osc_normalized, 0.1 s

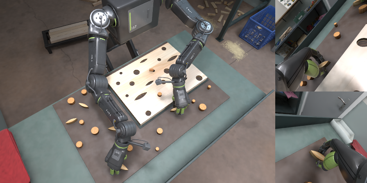R 625 -504 34, 2 -3 -100, 46 -89 4, 26, tips 15 28 124, 23 68 125, 7 70 125, -10 41 66, -22 39 59. L 562 -101 34, 3 -1 -100, -94 35 -3, 19, tips 15 -31 124, 24 -66 125, 6 -65 125, -10 -40 66, -21 -39 59. Base. Camera 785 -522 937, -41 30 -86, 59 81 0

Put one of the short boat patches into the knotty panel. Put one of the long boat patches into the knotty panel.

[0.001, -0.001, -0.003, 0.000, 0.000, 0.000, 0.58, 0.000, 0.000, 0.000, -0.001, -0.007, 0.002, 0.000, -0.013, 0.004, 0.000, 0.000, 0.000, 0.000, 0.000, 0.000, 0.002, 0.000, -0.006, 0.000, 0.000, 0.000, 0.73, 0.000, 0.000, 0.000, 0.000, 0.000, 0.000, 0.000, 0.000, 0.000, 0.000, 0.000, 0.000, 0.000, 0.000, 0.000, 0.000, 0.000, 0.000]
